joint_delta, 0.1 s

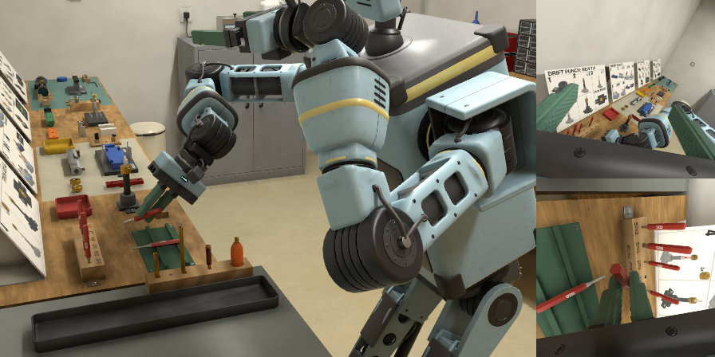R joints 108 44 -99 126 35 -80 -6, 525 -161 102, 70 0 -71, 70 11 70, 11. L joints 94 33 -22 131 -107 68 37, 415 66 495, 50 -86 -7, -85 -51 15, 110. Torso joints 443. Base. Camera 710 1072 618, -32 -88 -34, -94 34 0

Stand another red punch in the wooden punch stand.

R454522566483503500685490 L499500500500499499500500 B500500500
